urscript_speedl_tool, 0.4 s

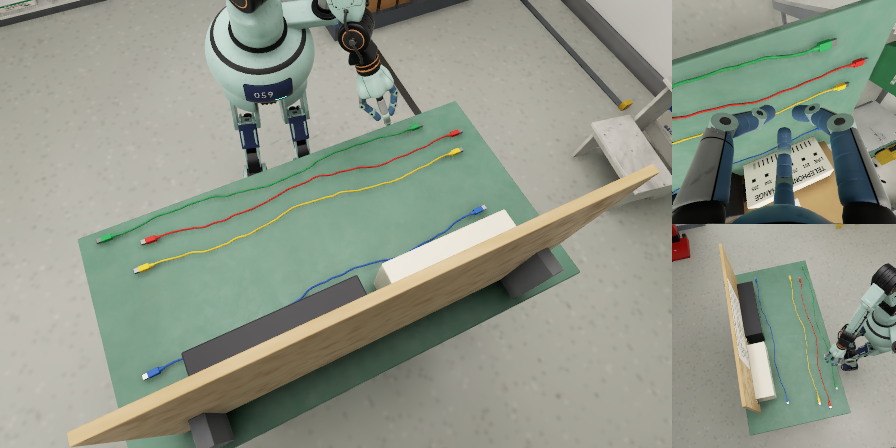R 167 887 728, 38 91 -19, 87 -42 -27, 24, tips 0 -20 147, 17 10 147, -17 10 147. Base. Camera 1018, 4 91 42, 100 -4 0

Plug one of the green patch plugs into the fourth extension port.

speedl(in_tool([0.054, 0.015, 0.079, -0.31, 0.37, 0.28]), a=5)
rq_move(210)
set_thumb([0.000, 0.000, 0.000])
set_index([0.000, 0.000, 0.000])
set_middle([0.000, 0.000, 0.000])
set_base([0.000, 0.000, 0.000])
